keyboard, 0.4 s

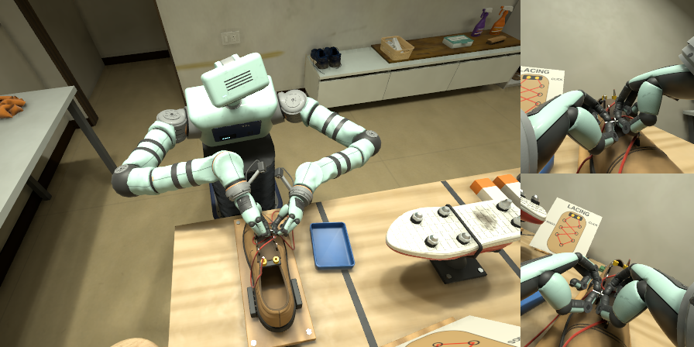R -13 607 349, 48 83 -27, 7 -34 -94, 0, tips 15 32 90, 16 45 91, 5 37 57. L -2 607 346, -72 45 -53, -27 52 81, 0, tips 14 -32 90, 16 -44 91, 6 -37 56. Base. Camera 705, -4 74 67, 100 6 0

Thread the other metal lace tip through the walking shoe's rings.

L> z11 thumb -1 11 2 index -1 -13 1 middle 0 2 4
